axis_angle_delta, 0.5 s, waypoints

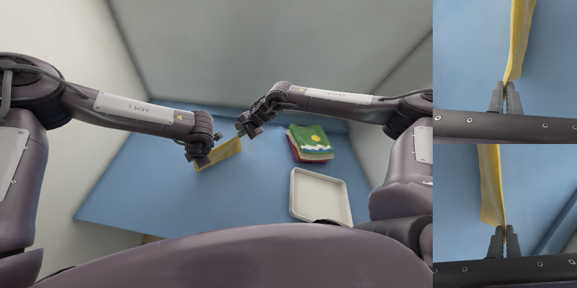R 559 -203 151, 30 22 -93, 84 39 37, 5. L 460 18 153, 36 9 -93, -85 -38 -37, 5. Base. Camera 129 -14 687, 59 -9 -81, -16 -99 0

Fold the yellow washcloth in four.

right position: 1.7 0.0 0.3; rotation: 0.60 -0.79 -0.14 3.5; gripper: 0.5
left position: 1.9 0.3 0.3; rotation: 0.32 -0.94 -0.15 3.3; gripper: 0.5
base: 0.0 0.0 0.0
